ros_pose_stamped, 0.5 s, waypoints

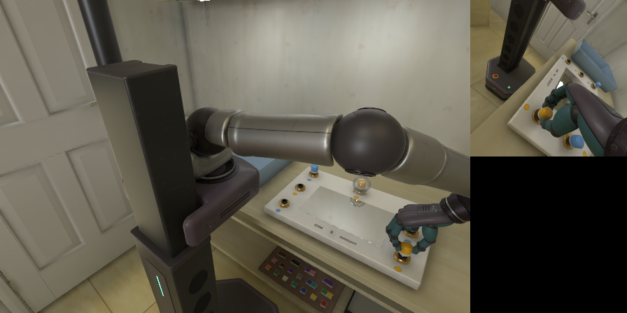R 281 -443 76, 0 -1 -100, -12 99 -1, 18, tips 14 28 124, 24 60 125, 7 62 125, -10 43 56, -22 42 51. Base. Camera -309 -426 606, 64 59 -49, 65 -75 -5
pose: {position: {x: 0.2813, y: -0.4429, z: 0.0763}, orientation: {x: 0.062, y: -0.998, z: 0.004, w: 0.003}}
gripper: {position: 0.0180}
thumb: {thumb_x: 0.0137, thumb_y: 0.0280, thumb_z: 0.1241}
index: {index_x: 0.0237, index_y: 0.0604, index_z: 0.1248}
middle: {middle_x: 0.0074, middle_y: 0.0616, middle_z: 0.1249}
ring: {ring_x: -0.0098, ring_y: 0.0431, ring_z: 0.0557}
little: {little_x: -0.0221, little_y: 0.0418, little_z: 0.0510}
base: {forward: 0.0000, left: 0.0000, turn_left: 0.000}

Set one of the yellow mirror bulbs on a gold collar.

pose: {position: {x: 0.2808, y: -0.4434, z: 0.0756}, orientation: {x: -0.148, y: -0.989, z: -0.001, w: -0.002}}
gripper: {position: 0.0029}
thumb: {thumb_x: 0.0187, thumb_y: 0.0500, thumb_z: 0.1171}
index: {index_x: 0.0213, index_y: 0.0514, index_z: 0.1211}
middle: {middle_x: 0.0058, middle_y: 0.0520, middle_z: 0.1210}
ring: {ring_x: -0.0099, ring_y: 0.0433, ring_z: 0.0556}
little: {little_x: -0.0218, little_y: 0.0419, little_z: 0.0510}
base: {forward: 0.0001, left: 0.0000, turn_left: 0.001}
